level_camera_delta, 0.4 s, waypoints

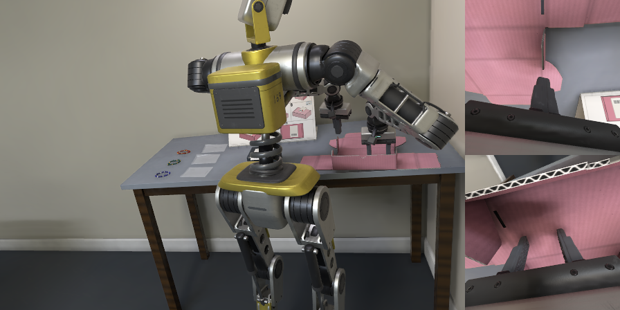R 448 554 1220, 9 97 24, -94 0 35, 50. L 352 488 1391, 13 96 26, -82 -5 57, 0. Base. Camera 571, -6 35 94, 98 17 0

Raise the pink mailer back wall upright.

R499515499499500501501 L502538513504502503500 B500500500
